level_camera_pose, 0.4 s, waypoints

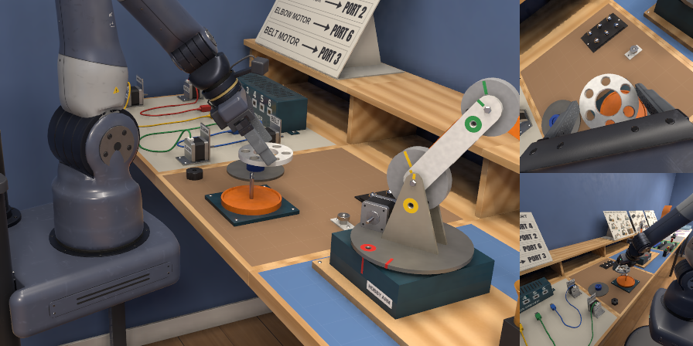R 25 462 1268, 59 80 4, 6 0 -100, 99. Camera 573, 1 38 93, 100 -3 0
R506615567559580504506500400099

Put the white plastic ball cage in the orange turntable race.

R500628562559581505509500400090
